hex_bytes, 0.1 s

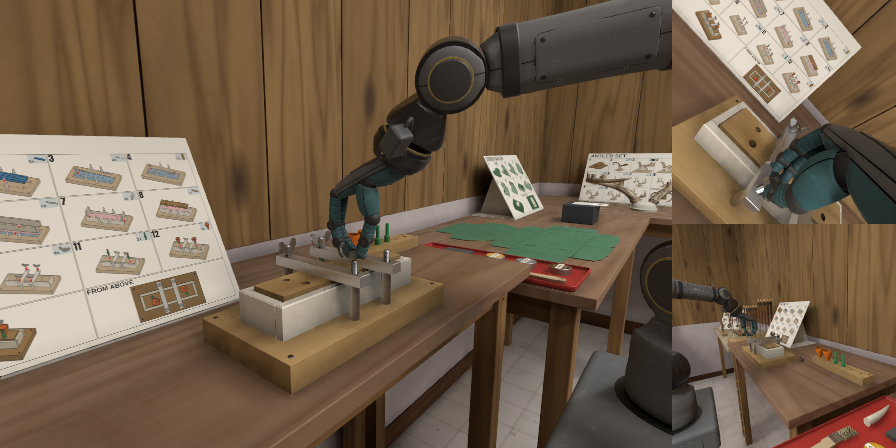R 22 114 456, -1 100 0, -74 -1 67, 8, tips 13 30 105, 20 51 105, 6 49 105. Base. Camera 238, 0 18 98, 100 1 0

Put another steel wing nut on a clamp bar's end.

7FD80081A7F7808801FFF800800800800800800800800800800800800
